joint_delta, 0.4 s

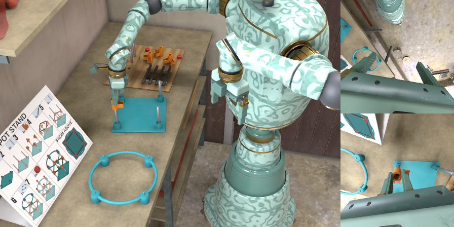R joints 92 34 -102 84 -124 84 37, 560 -202 157, 19 -2 -98, -14 -99 -1, 22. L joints 147 60 -120 131 155 -107 111, 312 253 379, 0 0 -100, -23 97 0, 110. Torso joints 415. Base. Camera 807 1109 1228, -26 -71 -66, -93 37 -4

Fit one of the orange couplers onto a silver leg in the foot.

R475492498482494478505478 L498497500496499501498500 B500500500
